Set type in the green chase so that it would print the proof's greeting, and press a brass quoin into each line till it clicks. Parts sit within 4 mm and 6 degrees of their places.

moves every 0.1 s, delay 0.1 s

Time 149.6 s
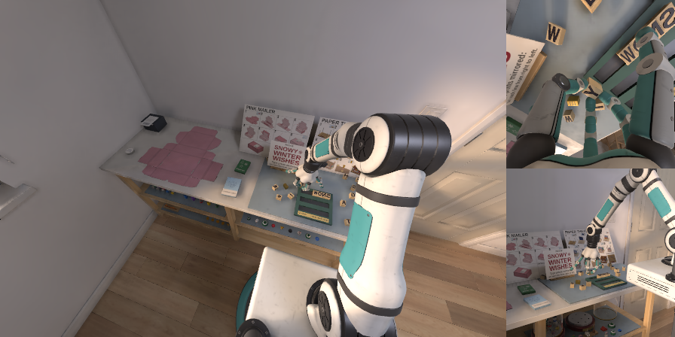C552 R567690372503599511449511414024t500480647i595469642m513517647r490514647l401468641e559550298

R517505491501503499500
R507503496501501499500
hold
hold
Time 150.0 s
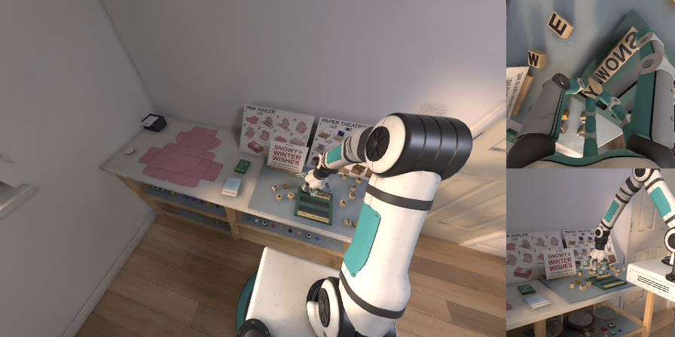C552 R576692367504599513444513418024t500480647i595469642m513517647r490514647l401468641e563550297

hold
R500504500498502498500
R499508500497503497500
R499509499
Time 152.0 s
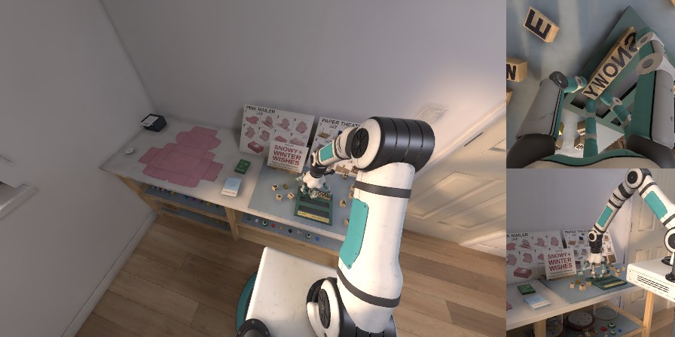C552 R577699367508600496442502419032t500476647i596469642m515520647r487518647l402468641e563557306

Ri510497492m500500499l489496491
R500494499i508498493
R498489499500502500500i505498496l493498494
R491484498501510500500
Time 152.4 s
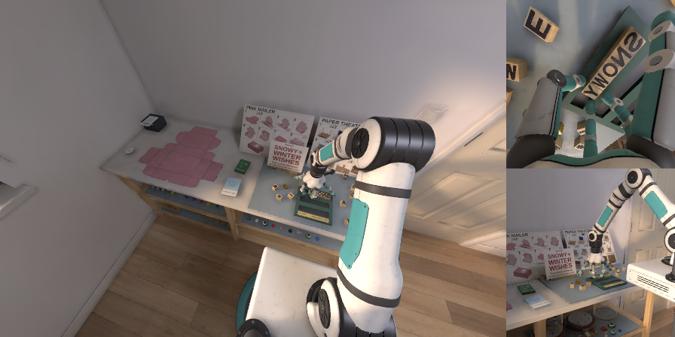C552 R577698367508600496442502419036t500473647i609465632m516521647r485521647l392465634e563557305

R482483497502519500500l497499497
R471486495503531501500l498499498
R462491493503540501500
R458494492504545501500l498499498
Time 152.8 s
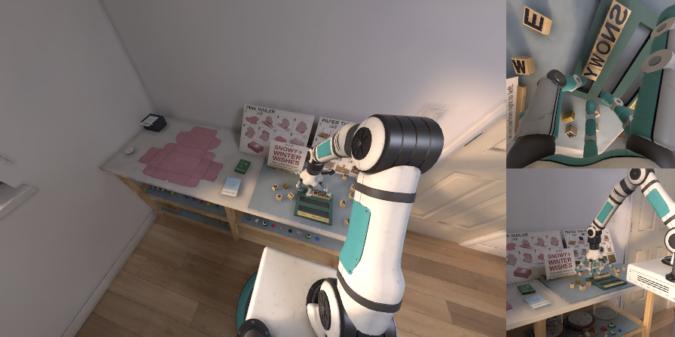C552 R569692366507600497422504438036t500473647i613463629m516521646r485521647l389464631e559552302

R457497492504547502500
R458499492503547503500l499500499
R459501492502546502500
R462504492502544502500
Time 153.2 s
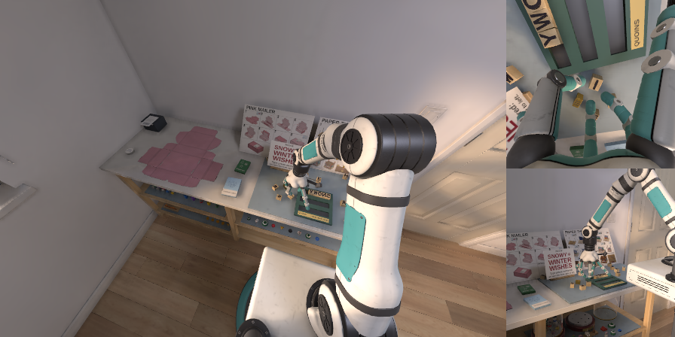C552 R551691363503600499400503501036t500473647i612463630m516521646r485521647l387463629e551550299

R466506493502539502500
R476506495501528502500
R486505497501516502500l498499498
R495503498500507501500
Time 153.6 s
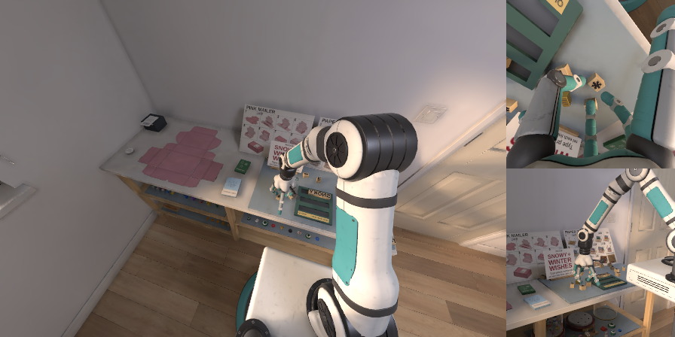C552 R537693361501600500416501554036t500473647i612463630m516521646r485521647l389464631e546550299

R499501498500502501500i500500499
Rl499500499
Ri501500499
hold
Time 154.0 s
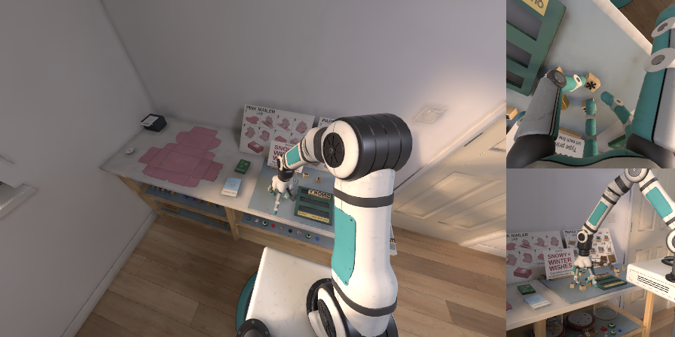C552 R535694361500600500419500559036t500473647i612464630m516521646r485521647l387463629e545551299

R501504499
R501510499t500502500m499500500r501499500
R501512499t500505500m497497500r503496500
R501510499t500505500m495494500
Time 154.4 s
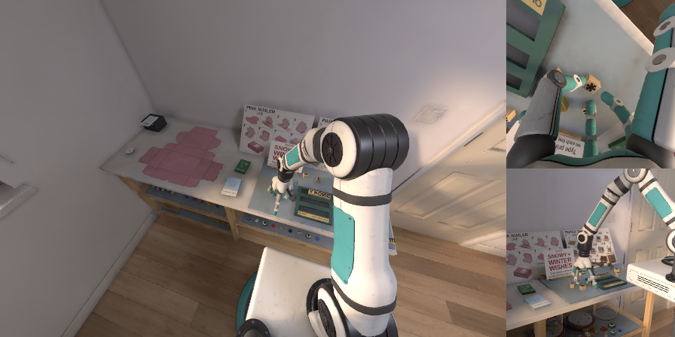C552 R535697361500600500419500559036t500474647i613463629m515521646r485521647l389464631e545552301

R501506499t500505500m498496500r503496500
Rt500505500m497496500r503495500
R500500499t500502499i499500501m499499499r501498499
Rt500505497i496501504m497496498r502497498l501500500
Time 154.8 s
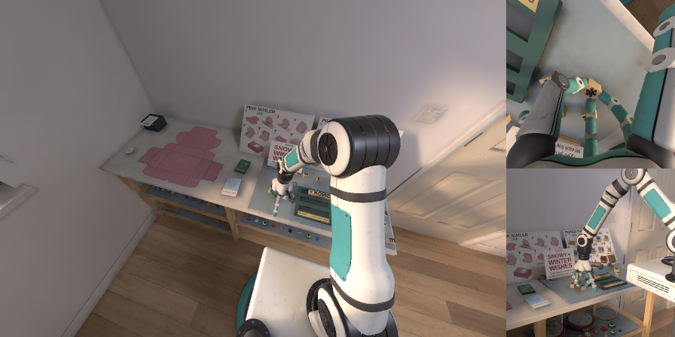C552 R535700361500600500419500559027t500479647i613463629m513518647r488517647l389464631e544554302

Ri494502505m497495496r503498497l504501503
Rt500504498i494502505m498496498r502499499l505502504
Rt500504498i494502505m497495498r502499499l503501502
R501495499i494502505
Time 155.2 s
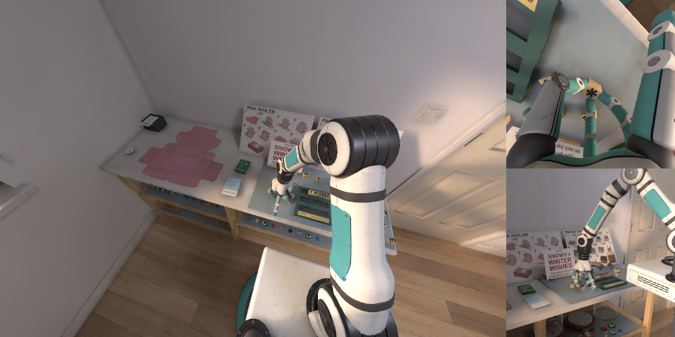C552 R535700361500600500419500559025t500479646i608465634m513518646r489515646l395466636e544554303

R501489499i494502505
R503482499500498500500t500504499i496501503
R505477499500494500500i499500500
R513479501501484499500i501500499r502500500
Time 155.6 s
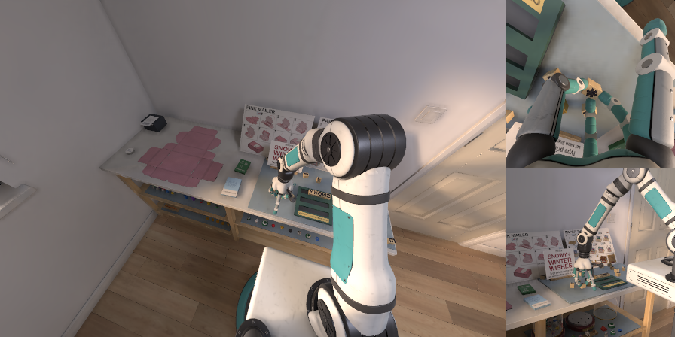C552 R535696361500600500418500558025t500479646i602467638m513518647r489515646l400467639e545551300

R522484504502473499500i500500499l495498496
R529490506503464498500i498501501
R533494506504459497500t500504498r502498499
R534497506503457497500i497501502m496494497l497499497
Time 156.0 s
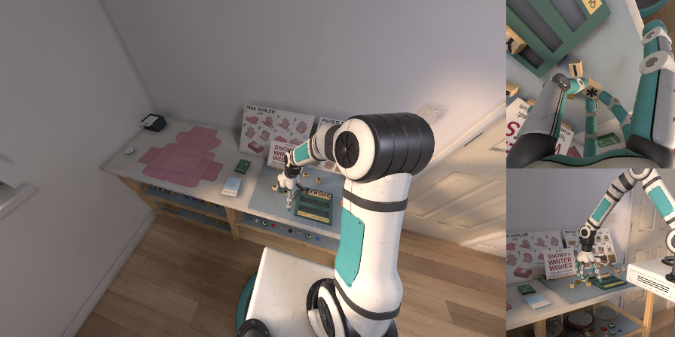C552 R544689363501600503403500525025t500480647i601467638m513518647r489516647l399467639e549548296

R535498506503456496500t500505498i497501502l498500498
R535500506503456495500i496501502
R534502506503456495500i497501502l498499498
R532504506502459495500l497499498
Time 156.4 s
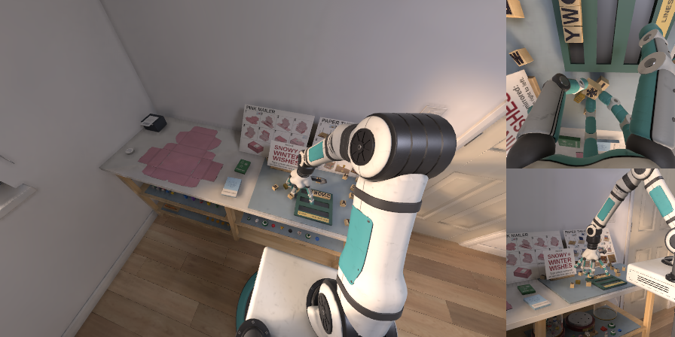C552 R558689366502600508408505462025t500480647i598468640m513518647r489516646l400468640e555548296

R529505505502464495500
R520505503502475496500
R511505501501486497500
R505503500500494498500
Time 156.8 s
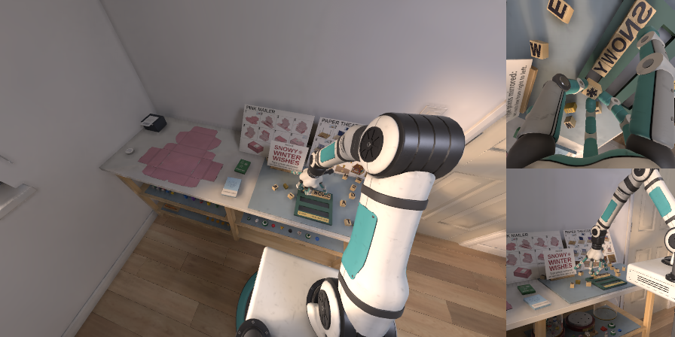C552 R570691368503599513439512422025t500480647i596469641m513518647r489516646l398467638e560549297

R502500500500498499500t500503498i501500500r501500500l499500499
R501499499i502499499l498499498
Ri503499498
Ri503499498l496499497
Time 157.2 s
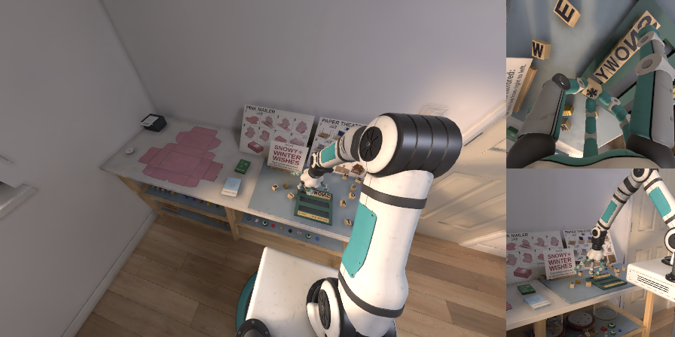C552 R571692369504599513444513418025t500479647i597468641m513518647r489516647l398467639e560550298

R500504499499501499500
R500508499498502497500
R500509498
R501507498
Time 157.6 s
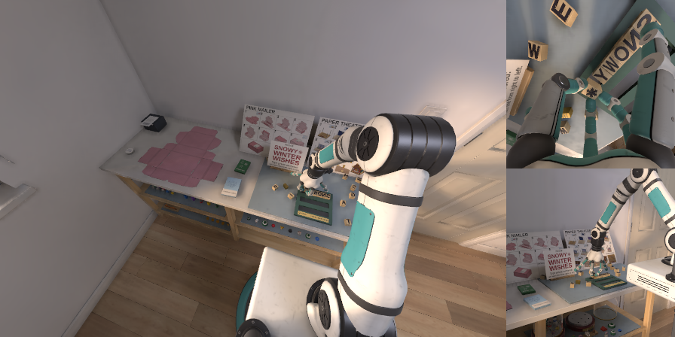C552 R571694369506599511443513419025t500479646i600468639m513518647r489516647l396466637e560551300

R501505498
R501503498500500499500
R500501497
R499500497499500499500
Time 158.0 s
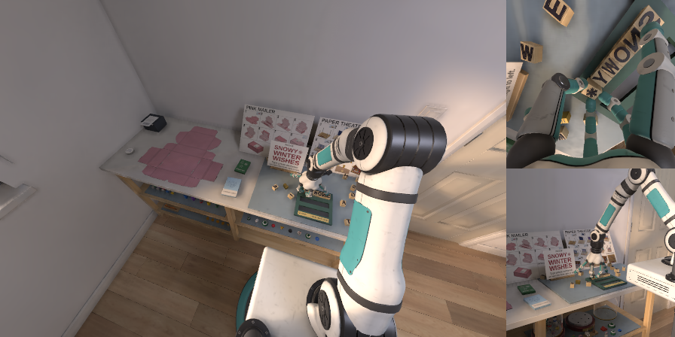C552 R571697368508599511443513419025t500479646i600468639m513518647r489516647l395466637e560553301

R500500499493500500500
R502502502487500501500t500503499i501500499m497496498
R503504502489501501500t500501500i501500500m499499500r501500500
R504504500494500500500t500501500i499500500m500501500r500501500l499500500
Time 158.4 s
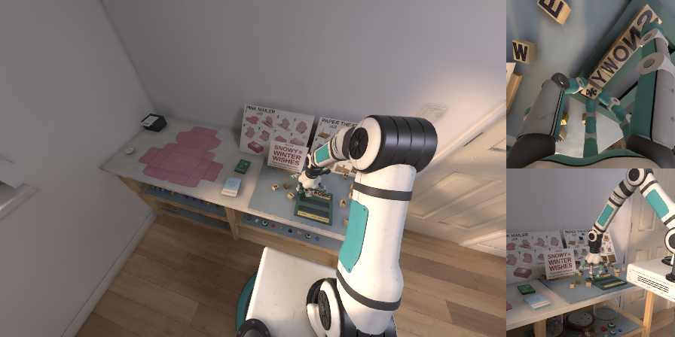C552 R571698368508600501443505418025t500479647i600468639m512517647r489516647l395466637e560555305

R504501499t500500499i499500501m501501500r499501500
Rt500499500
Rm501501500r499501500l500499500
Rt500497500m502502500r498503500
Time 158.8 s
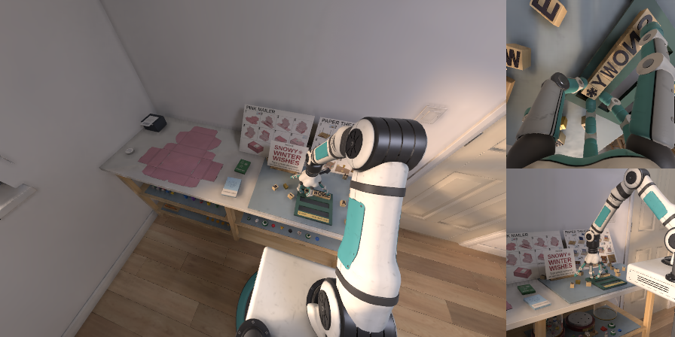C552 R572699368508600496443501418028t500478647i600467640m513519647r488517647l395466636e560557307

R501499499t500496500m503503500r498503500
Ri503499498r497504500l499500499
Rt500499500i508498494m501501500l495499496
Ri508497493
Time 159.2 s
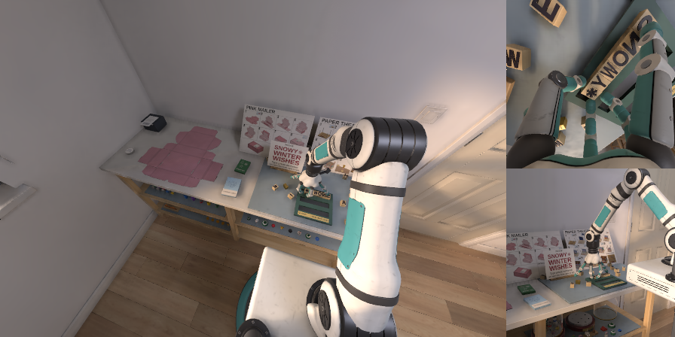C552 R572699368508600496443501418035t500474647i600467640m515521647r486520647l395466636e560557307

R500495499i508498494l493498494
R498490499i507498494l496499496
R490485501l496499496
R479482503501501501500i503499497
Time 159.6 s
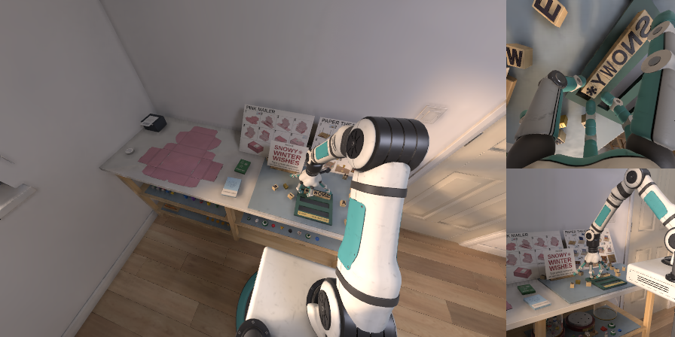C552 R572697368508600496443501418036t500474647i610465632m515521647r485521647l390464632e560556306

R465485505501502502500
R454490506501502503500
R447495508502502503500
R446499508502502504500
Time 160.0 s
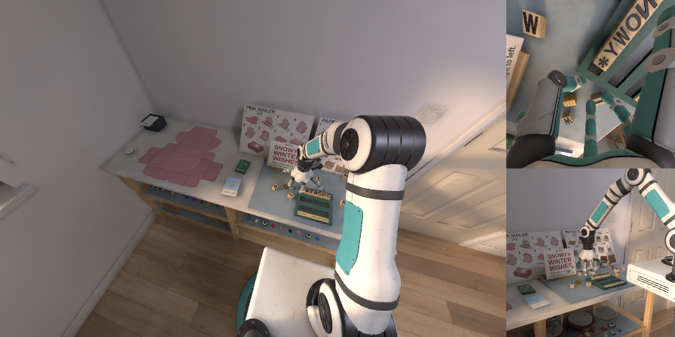C552 R558691371506600497441501419036t500474647i612464629m515521647r485521647l387464629e554554303

R449503506502501504500
R456505505502501503500
R469506504501501502500
R483506502501501502500
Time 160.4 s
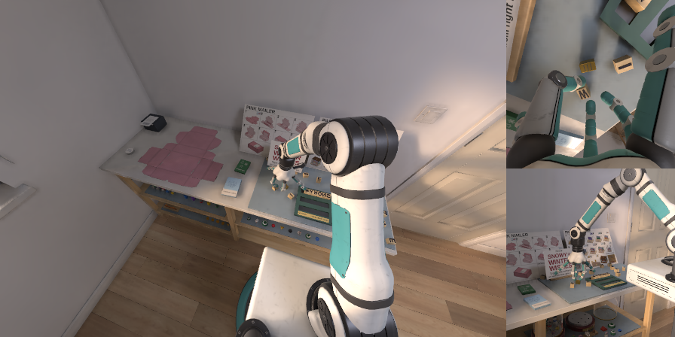C552 R536692374502600500439501420036t500474647i613464629m515521647r485521647l387464629e545556305

R494503500
hold
hold
R500499499
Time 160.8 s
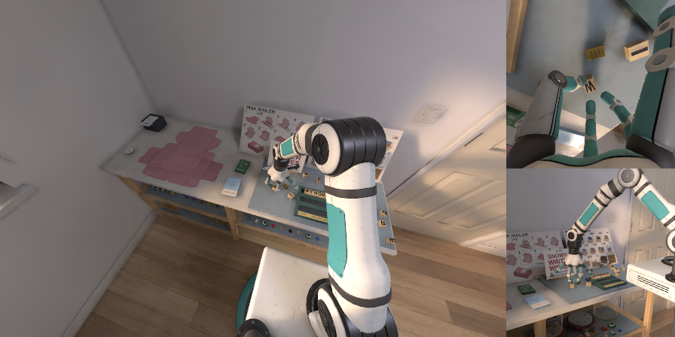C552 R531694375500600500439500421036t500474647i613464629m515521647r485521647l387464629e543557306

R500500499
R500505499
R501510499500499500500t500502500m498498500r501498500
R501511499t500505500m496495500r503495500
R501509500t500506500
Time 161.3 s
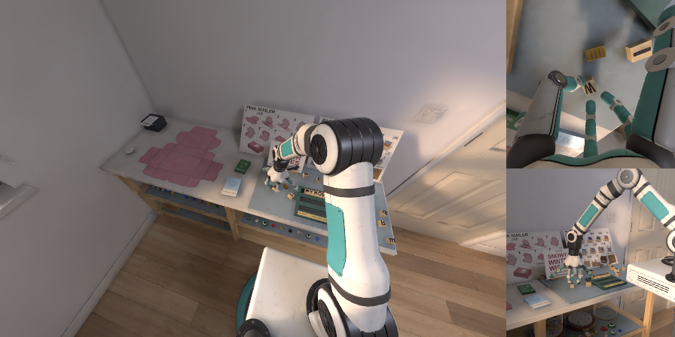C552 R531697375500600500439500421036t500475647i613464629m515521647r485521647l387464629e543558307

R500506499t500506500m496495500r503495500
R500503498t500503500m497496500r504495500
Rt500503498i499500501m498497498r503497498l501500501
Rt500506496i495501504m497496497r504494496l505501504
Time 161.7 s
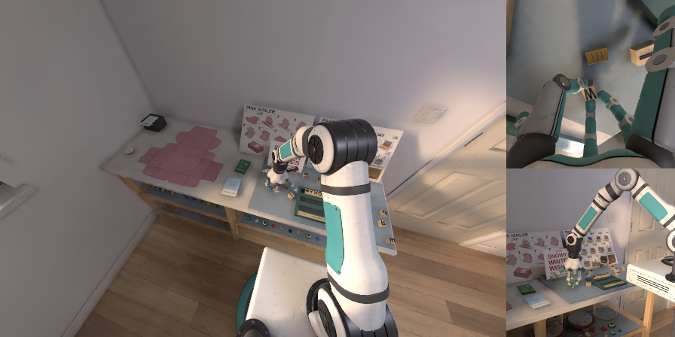C552 R531700375500600500439500420026t500479648i613464629m511516648r487518648l387464629e543560309

Rt500507495i494502505r504494495l506502505
Rt500508496i494502505m496496497r505493496l506502505
R501498499t500507497i494502505m497497498l506502505
R501494499t500506498i494502505r504493497l506502505
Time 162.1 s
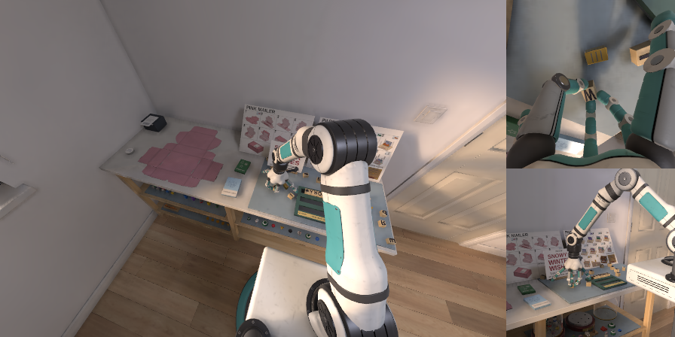C552 R531700375500600500439500420024t500480646i608465633m511514646r487518647l392465633e543560309

R501489499i494502504m497498499l506502504
R504481498500504500500i494502504l506502504
R508476496499509500500i494502504l506502504
R518478492499519501500i494502504m498498499l506502504
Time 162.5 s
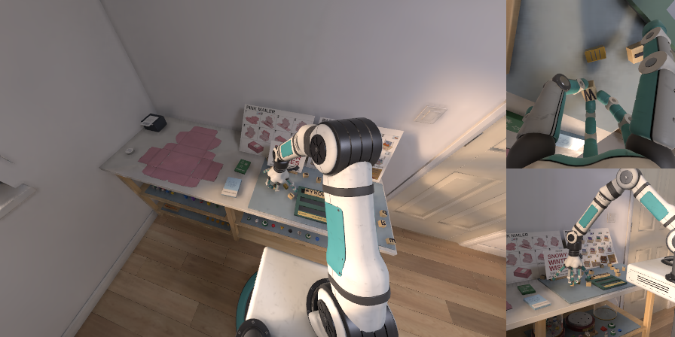C552 R532696375500600500438500422024t500480646i600467639m511515646r487518647l399467638e543558306

R528485487498531501500i495502503l506502503
R536490484497540500500m498499499l504501502
R540493483497545499500t500505498l501500501
R542495482497547499500
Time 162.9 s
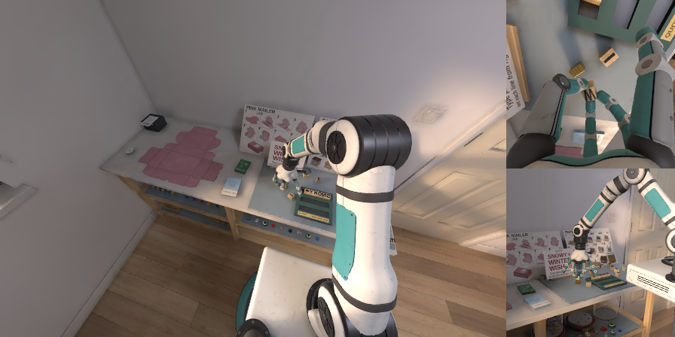C552 R542689370499600498411498454024t500480646i595469642m511515647r487518647l406470642e549552302

R542495481497547498500
R542496482496547498500
R542498482496548498500
R542501482496548497500i501499499r504492496l500500499
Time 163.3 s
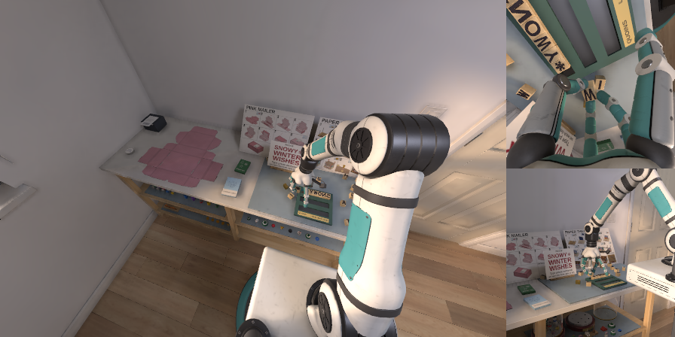C552 R560687363498600494403499522024t500480647i594470643m511515647r487518647l405469642e557549298

R542502482496547496500
R542504482496547496500
R542504481496546496500
R539505482496543495500
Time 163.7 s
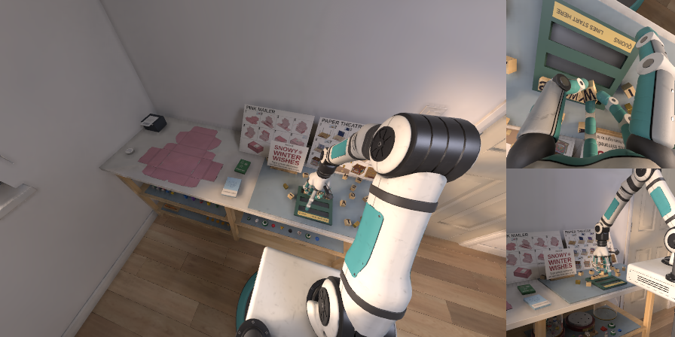C552 R578688356497599490441506581024t500480647i595469642m510515646r486517647l405469642e565549296

R534506485496539495500
R524506489497528497500
R514505493499515498500
R506503496500506498500
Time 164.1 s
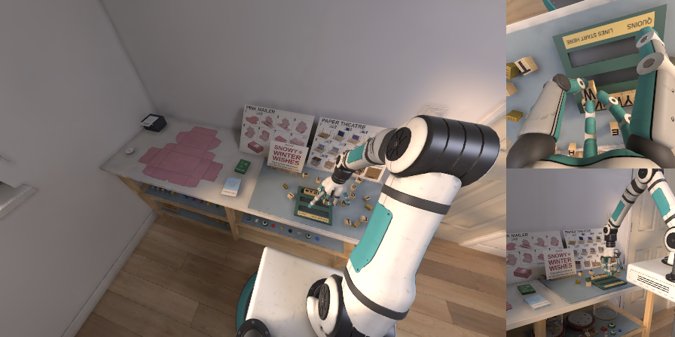C552 R592691349496599487493513599024t500480647i595469642m510515646r486517647l405469642e572551296

R501501498500502499500
hold
hold
R499503499499497499500
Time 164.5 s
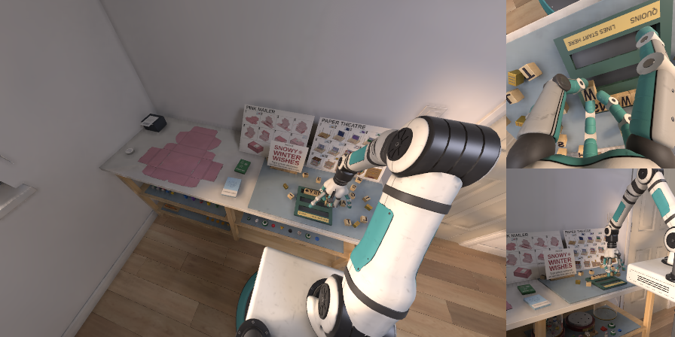C552 R593692349496599487499513599024t500480647i595469642m510515646r486517647l405469642e573551296

R499508499499494498500
R499509499500496498500m499500500r505493496
R501507498
R501505498
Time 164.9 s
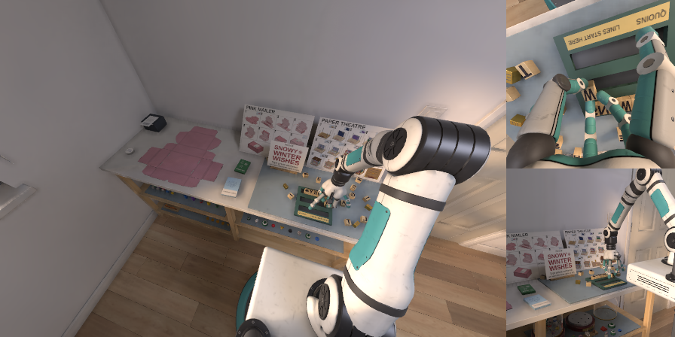C552 R593695349499599486494514599024t500480647i595469642m510515646r486517647l405469642e573552298

R501503499500500500500
R501501501
R501500502501500500500
R501501499507500498500
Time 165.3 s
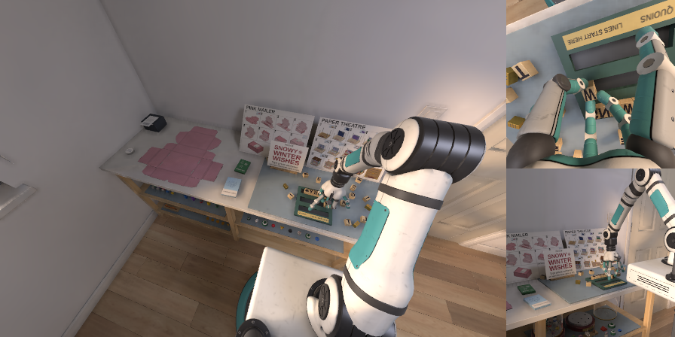C552 R593697349499599486494514599024t500480647i595469642m511515647r487518647l405469642e573553300

R501502495512500496500t500504498r504495497
R502503495510500497500t500502499m499500500r501498499
R503504496505500499500t500499500m500501500r499500500
R503503497r499500500
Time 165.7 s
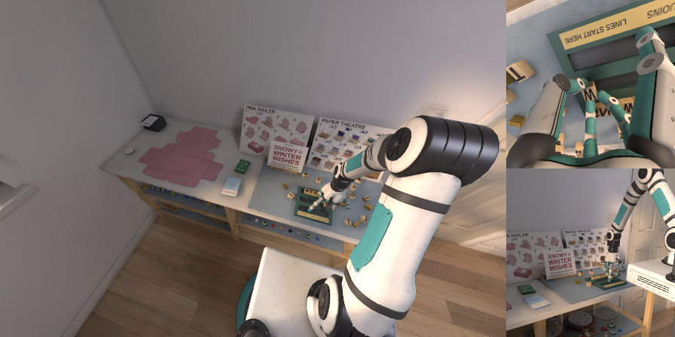C552 R594698348503600498494503600025t500480647i595469642m511515647r487518647l405469642e572551297

R502500498t500499500m501501500r500501500
Rt500499500m501501500r500501500
Rt500497500m502503500r498503500
Rt500495500i506498497m504505500r497504500l494498497
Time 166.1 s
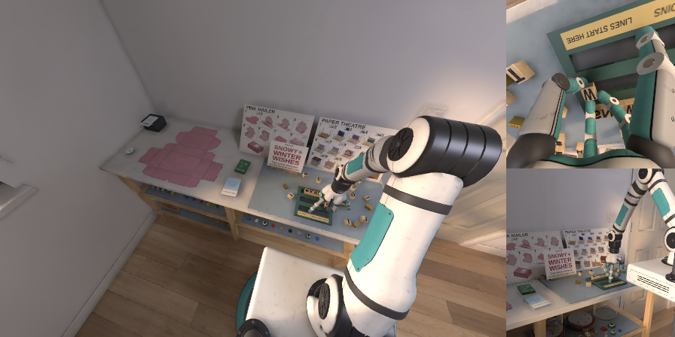C552 R594699348503600499495501600028t500478647i595469642m511516647r486519648l405469642e573551296

Ri510497493r498502500l488496493
Ri512496492r500500499l487496491
Ri511497491l489497492
R500494499
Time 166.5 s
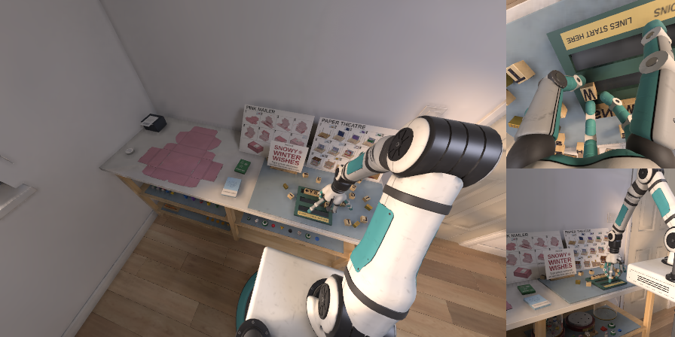C552 R594699348503600499495501600037t500474647i603466637m515521647r484522647l394465635e573551296

R497489500500498500500i506498495l493498494
R488484503500493500500l496499496
R476482506500486501500
R461485511500477501500l499499499
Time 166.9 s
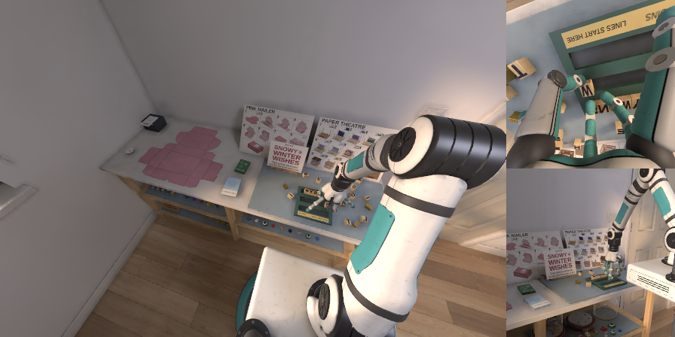C552 R592695349503600499490501599037t500473647i612464629m515521647r484521647l388464630e571549294

R449491515500471501500
R443496518499467502500
R442500518500466502500
R446504516500469502500
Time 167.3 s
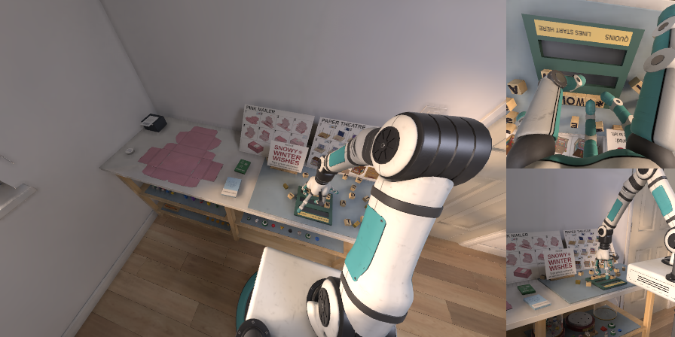C552 R572691355502600499452501588037t500473647i613463629m515521647r484521647l387463629e561547294

R453506513500473502500
R468507509500481502500
R483506505501490501500
R494503502501496501500
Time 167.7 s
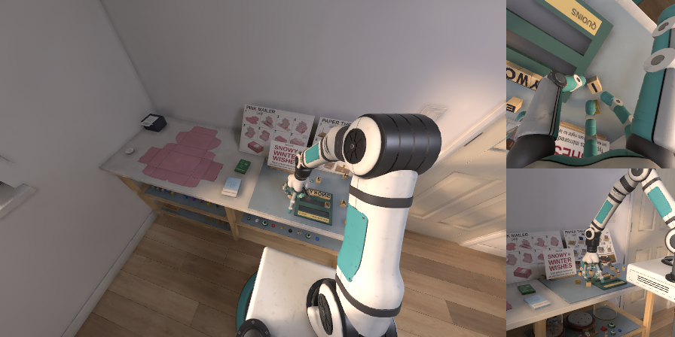C552 R552693361501600499422501562037t500473647i613463629m515521647r484521647l387463629e553550299

hold
hold
hold
hold
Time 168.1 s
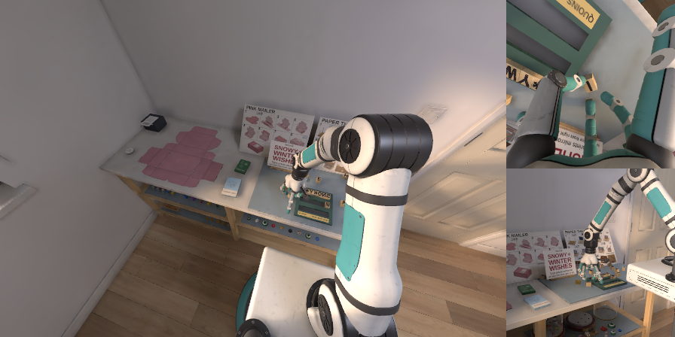C552 R551694362500600500419500559037t500473647i613463629m515521647r484521647l387463629e552551300

R501505499
R501511499t500503500m499498500r501499500
R501513499t500506500m497495500r503496500
R500510498
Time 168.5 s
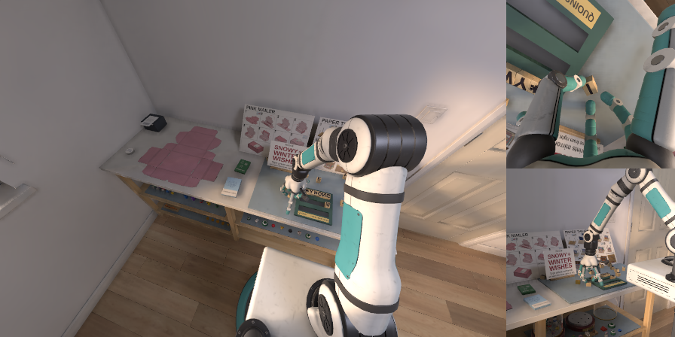C552 R551697362500600500419500559035t500475647i613463629m515520647r485521647l387463629e552552301

R500505498t500506500m496495500r503496500
R501502499t500505500m496495500r503496500
R501501499t500504498i499500501m498498498r502498498
Rt500506496i495502504m497496497r504495497l503501503
